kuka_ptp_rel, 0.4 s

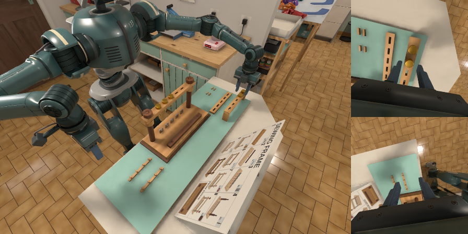R joints 96 80 -85 116 -84 99 -53, 373 -370 242, 0 0 -100, -100 0 0, 48. L joints 83 43 -89 62 88 -84 -71, 576 345 122, 0 0 -100, 100 -1 0, 40. Torso joints 416. Base. Camera 762 -433 712, -43 52 -74, 78 62 -2

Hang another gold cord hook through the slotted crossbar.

L: PTP_REL {A1 -1.49, A2 -0.13, A3 -0.17, A4 0.24, A5 -1.11, A6 1.84, A7 0.51}
